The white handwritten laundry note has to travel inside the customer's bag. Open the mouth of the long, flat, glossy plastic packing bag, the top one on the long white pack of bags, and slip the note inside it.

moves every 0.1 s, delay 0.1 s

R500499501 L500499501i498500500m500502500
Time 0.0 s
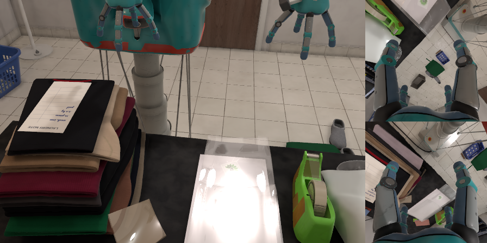C539 R464589445501600500599499485126t500427623i572500623m500572623r428500623e394546459 L570589436501600500401501515126t500573623i573500623m500427623r427500623e603553497

Li495500501m500505501
Li484500504m500520505
Li484500504m500520505
Li485500502m500520503
Li490500501m500520501
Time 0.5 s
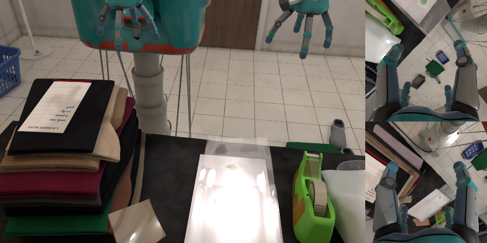C539 R464589445501600500599499485126t500427623i572500623m500572623r428500623e394546459 L570589436501600500401501515117t500573623i560500626m500442627r427500623e603553497

Li492500500m500519500
Li493500499m500516500
Li494500499m500515500
Li494500498m500514499
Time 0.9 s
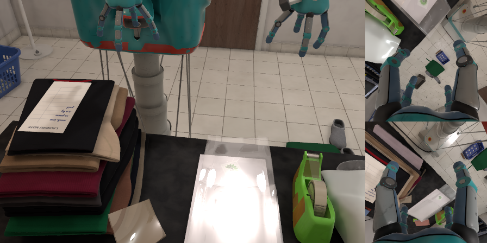C539 R464589445501600500599499485126t500427623i572500623m500572623r428500623e394546459 L570589436501600500401501515095t500573623i549500627m500464628r427500623e603553497

Li494500498m500514498
Li494500498m500515497
Li495500498m500514497
Li497500499m500513497
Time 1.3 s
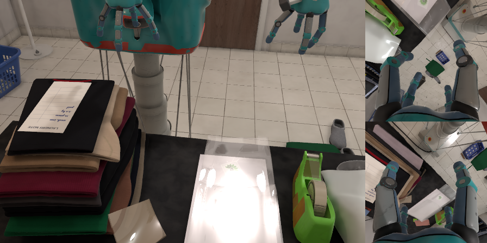C539 R464589445501600500599499485126t500427623i572500623m500572623r428500623e394546459 L570589436501600500401501515079t500573623i541500624m500481627r427500623e603553497

hold
L500498501m500505498
L500497501m500502499
hold
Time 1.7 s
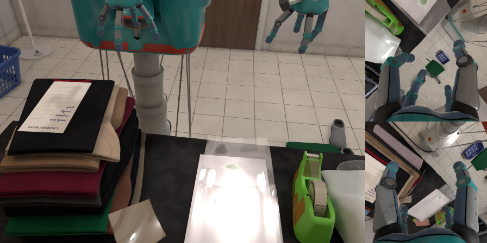C539 R464589445501600500599499485126t500427623i572500623m500572623r428500623e394546459 L570589436501600500401501515067t500573623i538500623m500493624r427500623e603553497

hold
R498499499500499500500 L500500500500499500500
R489500491501495501500 L497508495498494503500e498490506
R480502483501490503500 L494516490496488506500
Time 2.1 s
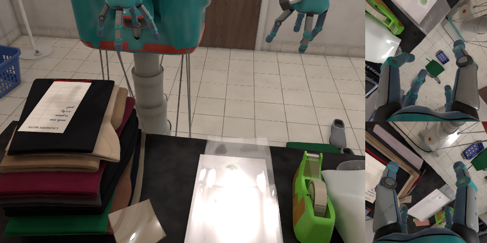C539 R464589445501600500599499486126t500427623i572500623m500572623r428500623e393547459 L570588436501600500401501514066t500573623i538500623m500493623r427500623e603553497

R475503479502488503500 L493519488495484507500
R474503479502488503500 L493519487495484507500
R474503478502488503500 L494520487495484507500
R475503478501487504500e492498501 L493520487495485507500
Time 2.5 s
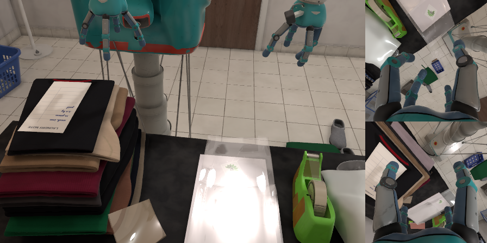C539 R456590438497600502600503500126t500427623i572500623m500572623r428500623e389549458 L567595432494600494400493497066t500573623i538500623m500493623r427500623e602548500

R475503479501487504500e492493503 L493520487495485507500
R475502479502488503500e493496502 L493520487495484507500
R475503479502488503500 L493520487495484507500
R474503478501488504500 L492519487495485507500
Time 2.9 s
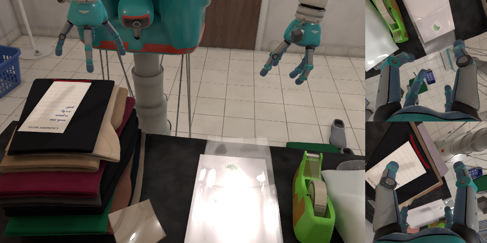C539 R443592427491600504597508521126t500427623i572500623m500572623r428500623e385548459 L564606425485597483406481472066t500573623i538500623m500493623r427500623e603551499

R474503479501488504500 L492519488496485507500
R475503479502487503500e497499501 L493520487495484507500
R475503479502487503500e498495502 L493520487495484507500
R475502479501488503500e498498501 L493520488495484507500
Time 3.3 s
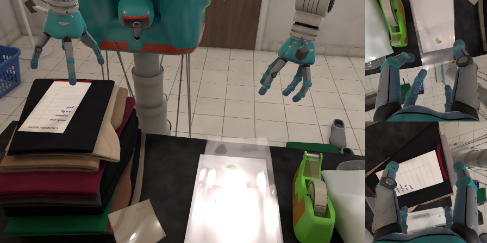C539 R432594417485599504591512539126t500427623i572500623m500572623r428500623e383550459 L561615418481594472417469453066t500573623i538500623m500493623r427500623e605558497

R475502479501488503500e499503499 L493520488495485506500
R474503479502487504500e502505498 L493520487495485506500
R475504479502487504500e503505498 L492519487495484507500
R477504480501489503500 L492520488495484507500
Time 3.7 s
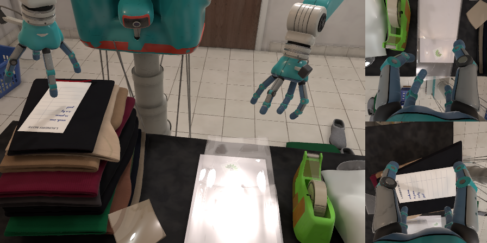C539 R421596407480598503582515555126t500427623i572500623m500572623r428500623e383550458 L558624412480590461434458438066t500573623i538500623m500493623r427500623e606567494

R484508487500492502500 L492520488495485507500
R493514495500496501500 L492520488495485507500
R498516499 L493520487495484507500
R500515500 L492520487496484507500
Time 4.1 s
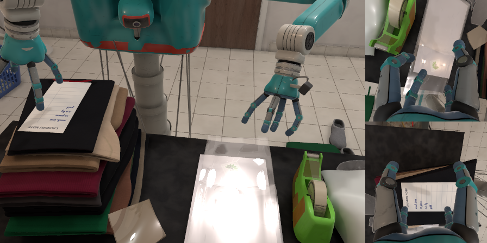C539 R414600401476597502574517565126t500427623i572500623m500572623r428500623e383553458 L555633406481584450454447429066t500573623i538500623m500493623r427500623e606578491

R500509501 L492519488496484507500
L492520488495485506500
L495523488496488505500
L497527488497491504500
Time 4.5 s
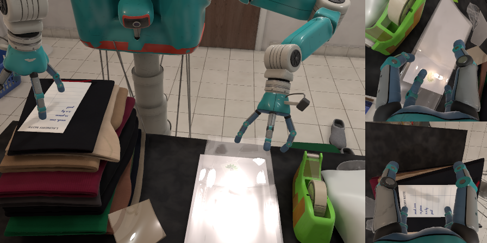C539 R414605401476597502574517565126t500427623i572500623m500572623r428500623e382555457 L552641400485580441474440424066t500573623i538500623m500493623r427500623e603593489

L500529489498495502500
L502527491
L502516495
hold
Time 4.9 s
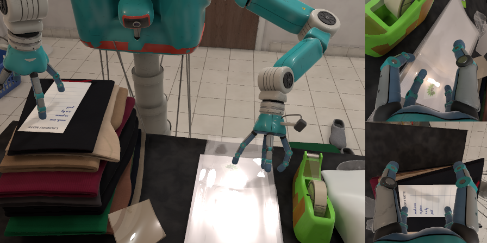C539 R414605401476597502574517565126t500427623i572500623m500572623r428500623e382555457 L552655395488577437486436425066t500573623i538500623m500493623r427500623e599605487

hold
L500498501
hold
hold
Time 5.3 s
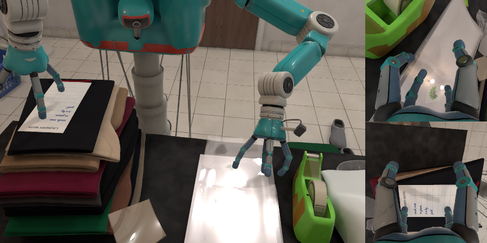C539 R414605401476597502574517565126t500427623i572500623m500572623r428500623e382555457 L552656394488577437486436425066t500573623i538500623m500493623r427500623e599606487

R500498501
hold
hold
R499503502 L500503497
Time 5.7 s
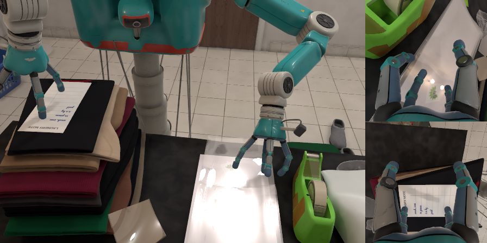C539 R414605401476597502574517565126t500427623i572500623m500572623r428500623e382555457 L552656394488577437486436425066t500573623i538500623m500493623r427500623e599606487

R499509502500499501500 L500508492
R498511501 L499509490
R499509501 L500508490
R499508502 L499506489
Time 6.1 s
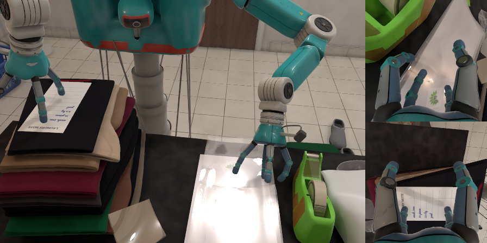C539 R413608401475597502573517566126t500427623i572500623m500572623r428500623e381557457 L552659392488577437486436425066t500573623i538500623m500493623r427500623e597608485

R500506502500501500500 L498502487
R503503503500507500500 L498500485
R505502506500514500500 L498499485
R506501507499517500500 L498499485
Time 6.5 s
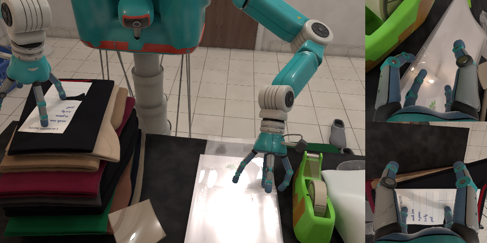C539 R414611402476597503576517563126t500427623i572500623m500572623r427500623e381558457 L551661385488577437486436425066t500573623i538500623m500493623r427500623e594611481

R507501508499518501500e505499499 L497498486
R508501508500518501500m500502499e506498500 L497491490
R509500508500518501500m500503499r502500501 L497485495
R509500508500518501500 L495481498
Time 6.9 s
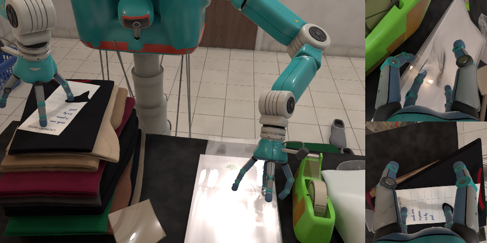C539 R416611405477597508589518542126t500427623i572500623m500571624r426500622e383558457 L550660380488577437486436425066t500573623i538500623m500493623r427500623e591611476

R509501508500518501500m500504499 L494481499
R510501508500518501500m500503499r504500502 L495480498
R511501508500518501500 L495482498
R511500509500517501500r505500502 L497489499
